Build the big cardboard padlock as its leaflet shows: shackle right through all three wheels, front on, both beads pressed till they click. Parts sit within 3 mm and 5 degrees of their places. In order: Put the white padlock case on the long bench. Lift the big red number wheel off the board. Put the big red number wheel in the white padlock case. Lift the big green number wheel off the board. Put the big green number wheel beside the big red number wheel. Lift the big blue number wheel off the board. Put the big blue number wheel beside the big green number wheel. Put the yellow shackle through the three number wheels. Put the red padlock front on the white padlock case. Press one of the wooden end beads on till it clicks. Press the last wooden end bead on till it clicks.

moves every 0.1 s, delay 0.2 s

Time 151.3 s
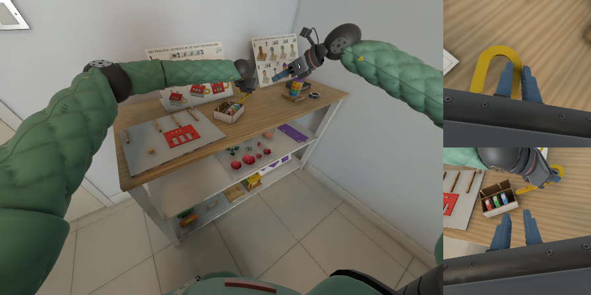C544 R557556404439563548562500578020e680563300 L544592459535571561587500450015e419541355

L500482500
L502479502
L503484503500499500500
L503500503
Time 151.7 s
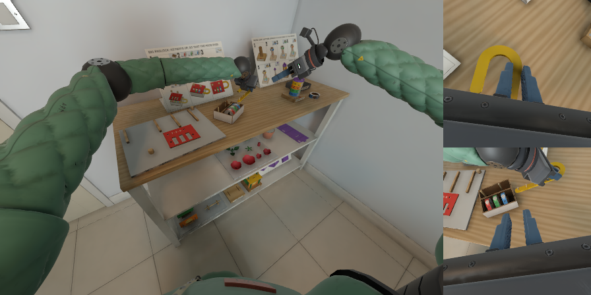C544 R557556404439563548562500578020e680562299 L544589459536571561586500450015e419540355

L502513501
L500518500
L499513499
L499506498
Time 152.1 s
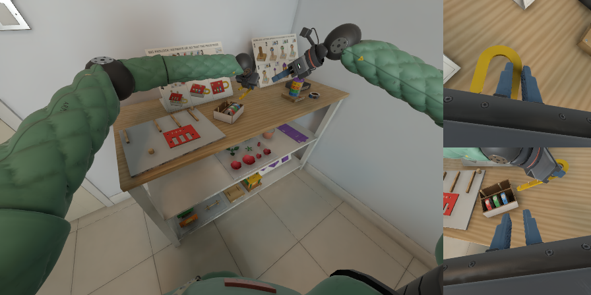C544 R557556404439563548562500578020e680562300 L546588461535571561587500451015e422540355

L499500498
hold
R499498499
L499499498
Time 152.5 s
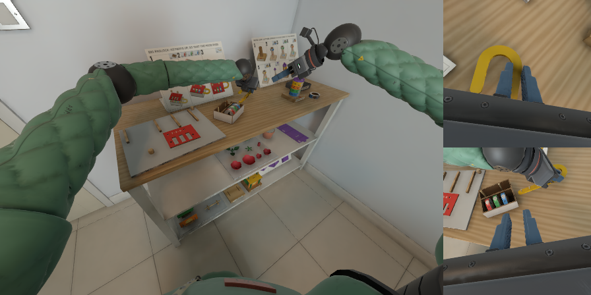C544 R557556404439563548562500578020e680562299 L546592461535571561587500451015e422542355

L497499495
L495499491
L493500489
L493501488e497503500
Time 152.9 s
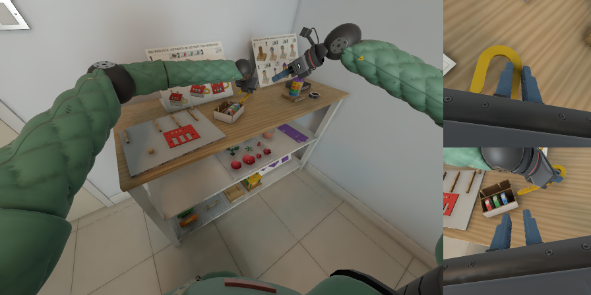C544 R557556404439563548562500578020e680562299 L545593460535571561587500451015e421542355

L493502487e495502499
L493501487
L492501487
L491501487
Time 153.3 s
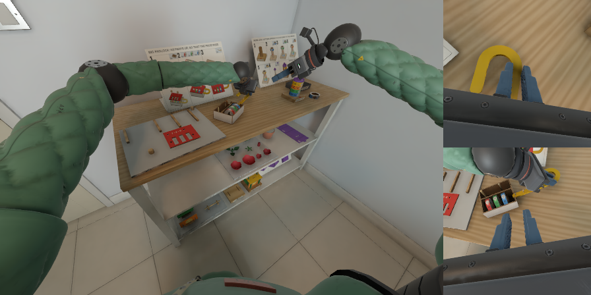C544 R557556404439563548562500578020e680562300 L543594455535571561587500451015e416541355

L492500486
L492499485
L491498484
L491498484
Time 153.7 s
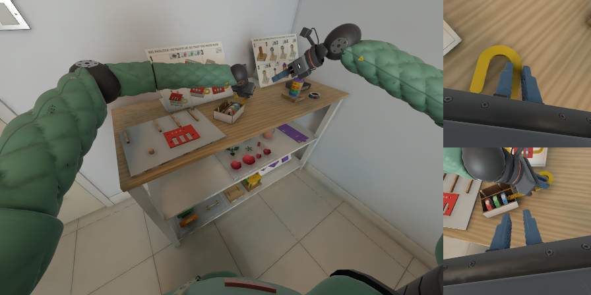C544 R557556404439563548562500578020e680562299 L539595450535571562587500451015e411541353

L491498485
L491499486
L492499485e493501498
L491499485e493500498
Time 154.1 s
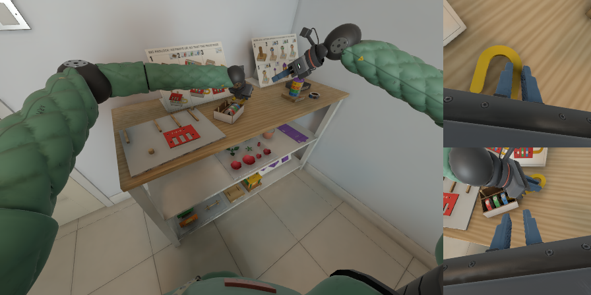C544 R557556404439563548562500578020e680562300 L536595444535571561587500451015e405540352

L491498485
L491499484
L491498484
L491498485
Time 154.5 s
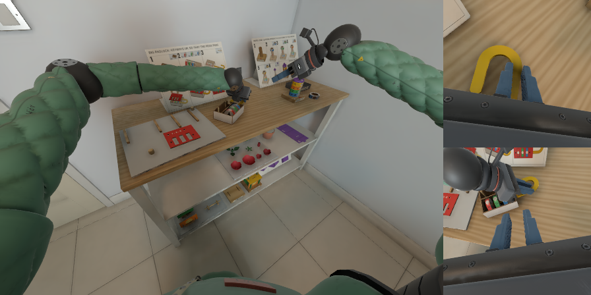C544 R557556404439563548562500578020e680562299 L533595438535571561587500451015e400539350

L492499485
L493499488
L495499493
hold
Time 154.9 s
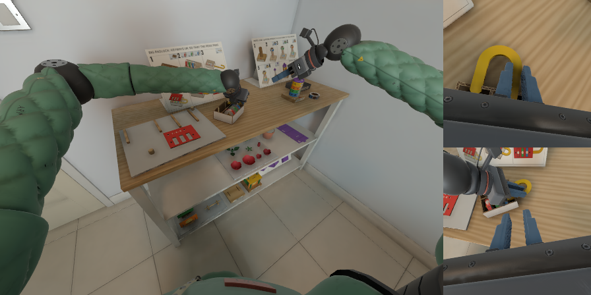C544 R557556404439563548562500578020e680562299 L530595432535571561587500451015e395539348

hold
L500498499
hold
hold
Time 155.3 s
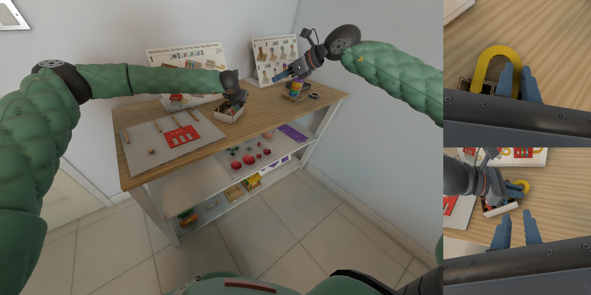C544 R557556404439563548562500578020e680562299 L529595431535571561587500451015e393539348

L500498498
hold
hold
hold
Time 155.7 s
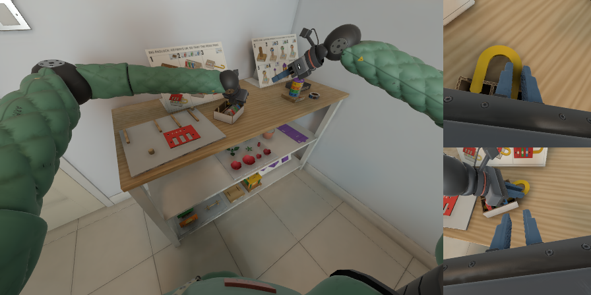C544 R557556404439563548562500578020e680562299 L529595431535571561587500451015e394539348

L500498499500500499517
hold
hold
hold
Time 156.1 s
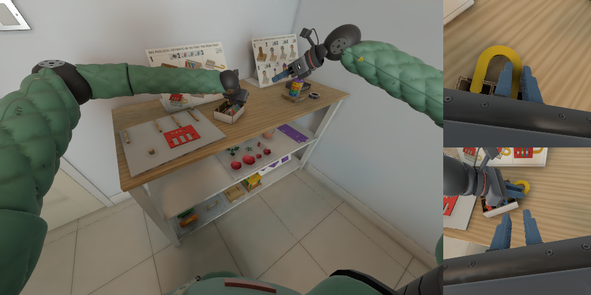C544 R557556404439563548562500578020e680562300 L529595431536571561587499451028e394539348

hold
L499495499
L499490499e504497501
L499481499e504490500
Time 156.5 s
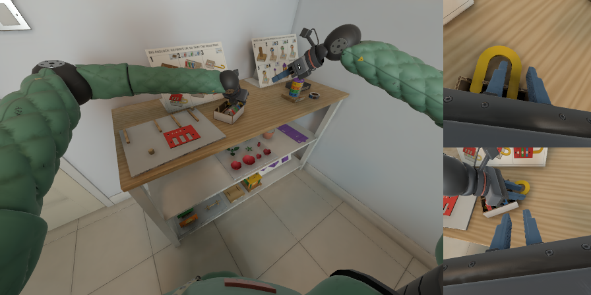C544 R557556404439563548562500578020e680562299 L529595431536571561587499451032e394540348

L499472498
L490471490500502500500
L477476479500505500500
L463482470501507500500e460495481
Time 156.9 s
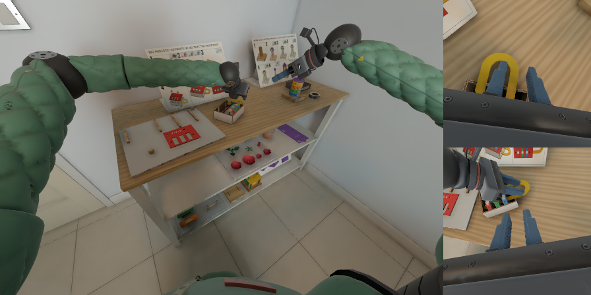C544 R557556404439563548562500578020e680562299 L529586430536571561587499450032e393535347

L456488462501509500500e451499475
L452493459500510500500e447501470
L452495459500510499500e448503467
L453494459500510500500
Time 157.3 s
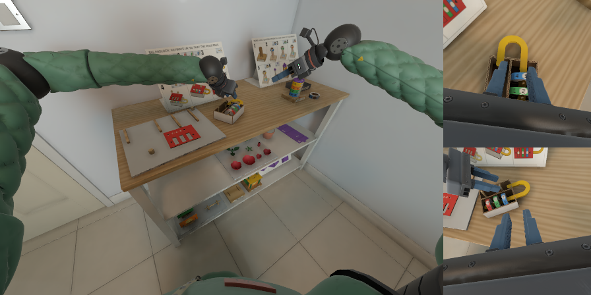C544 R557556404439563548562500578020e680562300 L513580417542570558581500441032e377531339

L452494458500510500500
L453494458500510500500e451507458
L452495458500510499500e452508454
L451495457500510499500e455509451
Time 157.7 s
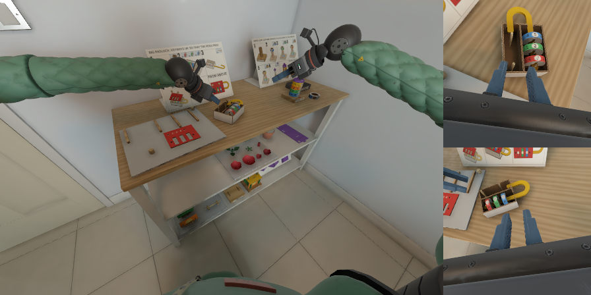C544 R557556405439562548562500578020e681562300 L494578400550569552572500430032e354532322

L451495457500510500500e456510448
L452494458500510500500e460513447
L453495459500510500500e464514446
L460504465500509500500e471516453
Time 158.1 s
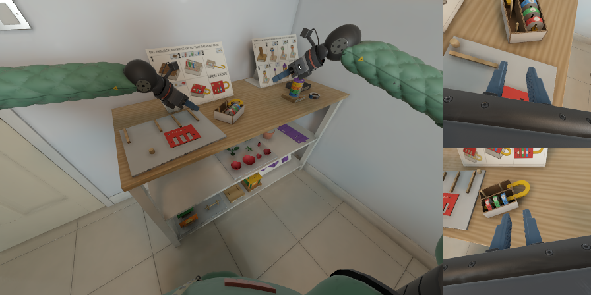C544 R558556405439562548562500578020e681563300 L474576383557569545561501421032e334535300

L472515475500507500500e481518468
L485522486499505500500e491515485
L496521495
L502513499
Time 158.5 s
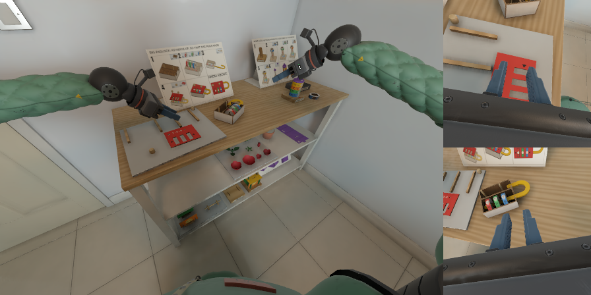C544 R558556405439563549562500578020e681563300 L459580370562568538552501415032e321541280

L501504500
L500499499
hold
hold
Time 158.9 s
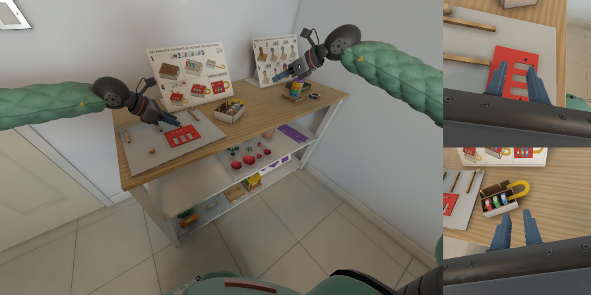C544 R558556405439563548562500578020e681563300 L459584370563569537551500414032e320543279

hold
hold
L500500500
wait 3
L500499499500500500540
